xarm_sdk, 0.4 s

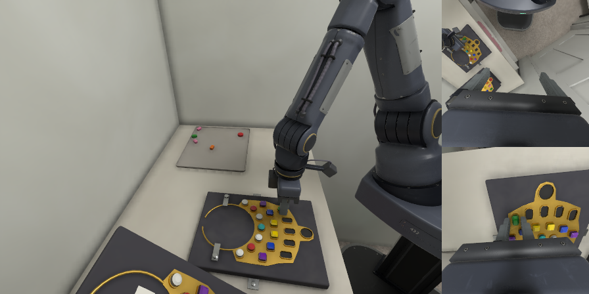R 356 -330 43, 0 0 -100, 76 66 0, 23. L 376 31 467, 0 0 -100, 0 100 0, 110. Base. Camera 722 -117 518, -50 -65 -57, -77 64 -5
right.set_servo_cartesian([356.4, -330.1, 42.8, -179.8, -0.2, 130.9])
right.set_gripper_position(178)
left.set_servo_cartesian([376.1, 31.0, 466.8, 179.9, -0.1, 180.0])
left.set_gripper_position(850)
base.move(0.0, 0.0, 0.0)

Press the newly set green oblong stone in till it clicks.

right.set_servo_cartesian([356.5, -329.7, 40.3, -179.8, -0.2, 130.9])
right.set_gripper_position(0)
left.set_servo_cartesian([376.1, 31.1, 466.6, 180.0, -0.1, 180.0])
